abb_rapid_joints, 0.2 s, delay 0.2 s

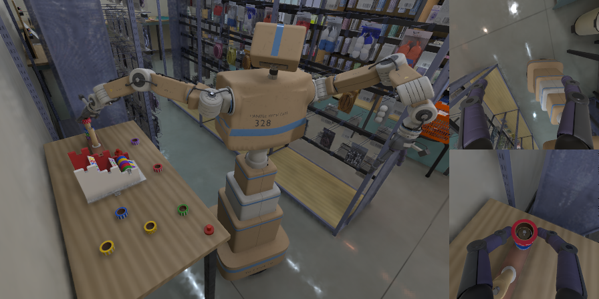R joints 66 131 -140 49 -26 5 -97, -399 -832 149, -57 -48 -67, -65 76 1, 38, tips 0 -27 146, 0 28 146. L joints 130 21 -126 76 -81 39 -134, 453 279 235, 0 0 -100, 0 -100 0, 126, tips 0 75 146, 0 -74 147. Torso joints 497. Base. Camera 830 -544 772, -74 31 -60, 35 93 5
T_ROB_R: MoveAbsJ [66.4,131.0,-140.5,48.8,-25.7,5.5,-96.8], vmax, fine, tool0;
T_ROB_R: g_MoveTo 38.3;
T_ROB_R: Set_thumb [0.0,-27.1,145.6];
T_ROB_R: Set_index [0.0,27.7,146.3];
T_ROB_L: MoveAbsJ [129.6,21.0,-125.8,75.5,-80.9,39.2,-133.8], vmax, fine, tool0;
T_ROB_L: g_MoveTo 126.1;
T_ROB_L: Set_thumb [0.0,74.5,146.0];
T_ROB_L: Set_index [0.0,-74.0,146.6];
Set_torso [497.3];
Set_base [0.0,0.0,0.0];

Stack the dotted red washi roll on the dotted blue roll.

T_ROB_R: MoveAbsJ [77.8,131.5,-139.9,43.9,-28.9,0.4,-105.2], vmax, fine, tool0;
T_ROB_R: g_MoveTo 23.8;
T_ROB_R: Set_thumb [0.0,-16.4,142.5];
T_ROB_R: Set_index [0.0,11.1,142.2];
T_ROB_L: MoveAbsJ [129.7,20.9,-125.8,75.4,-80.9,39.3,-133.9], vmax, fine, tool0;
Set_torso [496.4];
